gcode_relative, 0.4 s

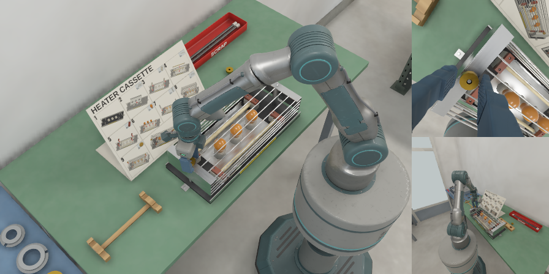R 416 328 130, 5 -11 -99, 41 -90 12, 39. Base. Camera -171 858 1347, 41 -41 -82, -72 -69 -2

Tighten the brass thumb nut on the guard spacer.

G91 G1 X-7.8 Y1.9 Z-1.2 A0.5 B0.2 C-26.6 S18.9
